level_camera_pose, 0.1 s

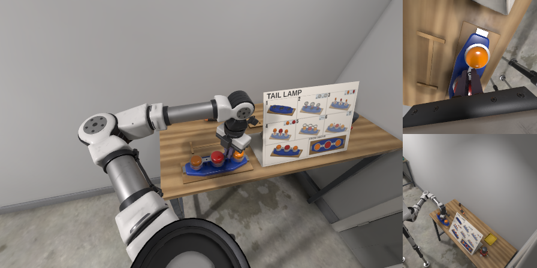R 106 457 342, 0 100 0, 69 0 -73, 8. Base. Camera 533, 0 71 70, 100 0 0
R526614335500600500569500427008 B500500500

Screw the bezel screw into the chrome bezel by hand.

R526614335500600500585501447000
